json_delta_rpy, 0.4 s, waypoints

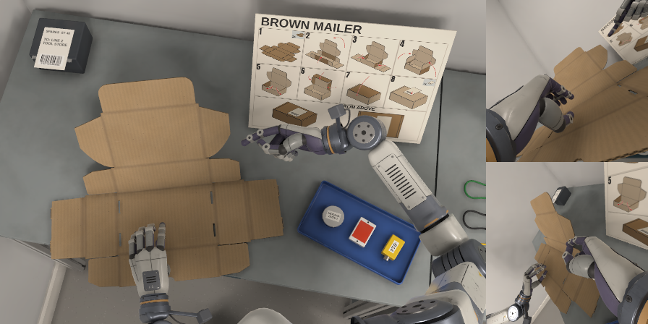R 485 -137 161, -37 90 -25, 89 27 -36, 0, tips 33 78 94, 29 110 121, 5 40 64, -10 38 59, -22 36 55. L 427 123 47, 79 -14 -59, -58 10 -81, 25, tips 11 -25 121, 25 -66 129, 4 -64 126, -14 -65 122, -29 -68 110. Camera 129 4 1245, 32 -9 -94, -29 -96 -1

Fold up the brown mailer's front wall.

{"right": {"position": {"x": -14.8, "y": 14.8, "z": -12.1}, "rotation": {"roll": -15.0, "pitch": -21.4, "yaw": 18.4}, "thumb": {"thumb_x": 0.2, "thumb_y": 0.5, "thumb_z": -0.4}, "index": {"index_x": 0.1, "index_y": -0.1, "index_z": 0.0}, "middle": {"middle_x": 0.0, "middle_y": 0.0, "middle_z": -0.1}, "ring": {"ring_x": -0.1, "ring_y": 0.1, "ring_z": -0.1}, "little": {"little_x": 0.2, "little_y": 1.0, "little_z": -0.1}}, "left": {"position": {"x": -95.8, "y": 41.2, "z": 1.6}, "rotation": {"roll": 0.5, "pitch": 2.8, "yaw": 0.7}, "grip": 0.36, "thumb": {"thumb_x": 1.6, "thumb_y": 4.4, "thumb_z": 1.5}, "index": {"index_x": -3.1, "index_y": -5.3, "index_z": -2.4}, "middle": {"middle_x": 0.0, "middle_y": -6.7, "middle_z": -0.7}, "ring": {"ring_x": 1.1, "ring_y": -5.6, "ring_z": -0.4}, "little": {"little_x": 1.3, "little_y": -5.0, "little_z": -0.6}}}
